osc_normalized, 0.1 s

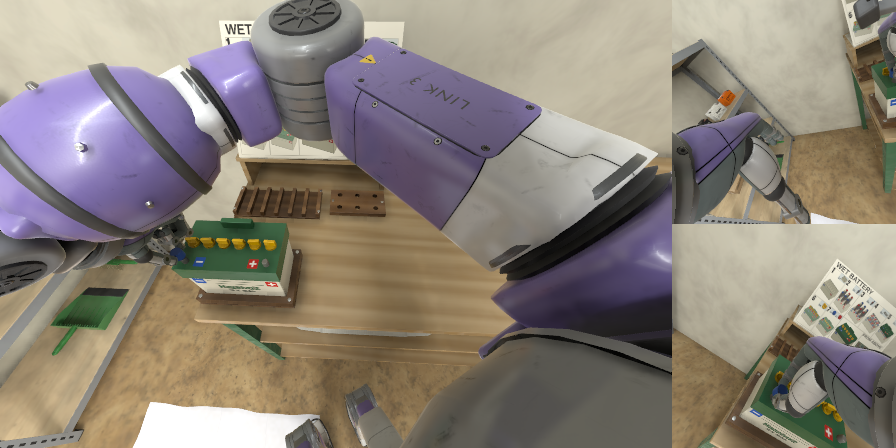R 415 114 1036, 0 0 -100, 86 -50 0, 4, tips 16 32 124, 16 59 125, 7 45 63, -10 43 55. L 331 398 1093, 0 0 -100, -100 0 0, 96, tips 15 12 123, 21 -106 124, 4 -106 125, -13 -107 122. Base. Head -27 53. Camera 121 -34 1370, 53 -28 -80, -46 -89 0

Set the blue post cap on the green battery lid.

[-0.002, -0.006, -0.021, 0.000, 0.000, 0.000, 1.00, 0.000, 0.000, 0.000, 0.000, 0.000, 0.000, 0.000, 0.000, 0.000, 0.000, 0.000, 0.000, 0.000, 0.000, 0.000, 0.000, 0.000, 0.000, -1.00, 0.000, 0.000, 0.000, 0.000, 0.000, 0.000, 0.000, 0.000, 0.000, 0.000, 0.000, 0.000, 0.000, 0.000, 0.000, 0.000, 0.000]
